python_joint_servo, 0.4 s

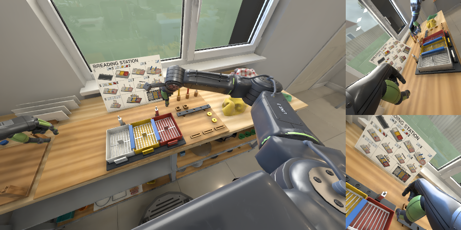R joints 82 42 -82 105 52 -78 65, 546 -150 957, 0 -1 -100, 100 0 0, 23, tips 15 20 124, 15 74 125, 6 44 74, -10 40 66, -22 39 60. L joints 108 78 -114 95 135 -47 -59, 482 337 981, 15 -20 -97, -56 79 -25, 9, tips 15 -30 125, 16 -64 125, 6 -43 74, -10 -40 66, -21 -39 60. Torso joints 405. Base. Camera 96 -26 1371, 62 -23 -75, -35 -94 0
right.servo_j([1.434, 0.729, -1.423, 1.837, 0.903, -1.366, 1.137])
right.gripper.move(0.023)
right.move_thumb(0.015, 0.020, 0.124)
right.move_index(0.015, 0.074, 0.125)
right.move_middle(0.006, 0.044, 0.074)
right.move_ring(-0.010, 0.040, 0.066)
right.move_little(-0.022, 0.039, 0.060)
left.servo_j([1.881, 1.367, -1.991, 1.660, 2.353, -0.824, -1.021])
left.gripper.move(0.009)
left.move_thumb(0.015, -0.030, 0.125)
left.move_index(0.016, -0.064, 0.125)
left.move_middle(0.006, -0.043, 0.074)
left.move_ring(-0.010, -0.040, 0.066)
left.move_little(-0.021, -0.039, 0.060)
torso.move(0.405)
base.move(0.000, 0.000, 0.000)

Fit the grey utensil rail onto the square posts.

right.servo_j([1.381, 1.021, -1.413, 1.854, 0.969, -1.177, 0.924])
right.move_middle(0.006, 0.044, 0.075)
right.move_little(-0.021, 0.039, 0.060)
left.servo_j([1.882, 1.367, -1.991, 1.658, 2.354, -0.825, -1.021])
left.move_middle(0.006, -0.044, 0.074)
torso.move(0.404)
